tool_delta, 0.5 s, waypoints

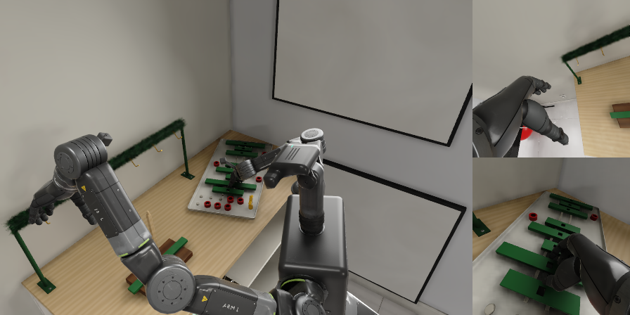R -43 1006 1208, -41 91 9, 22 0 97, 20, tips 15 22 124, 15 72 126, 7 44 74, -10 40 66, -21 39 59. L -396 552 550, 0 100 0, 98 0 -21, 96, tips 15 12 123, 21 -106 124, 4 -106 125, -13 -107 122, -28 -104 102. Base. Camera 1031, -1 58 82, 100 2 0

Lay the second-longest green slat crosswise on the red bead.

R500500500500500500480t500506500i500493499m500500500r500500500l500500500 L499500500500500500500 B500500500
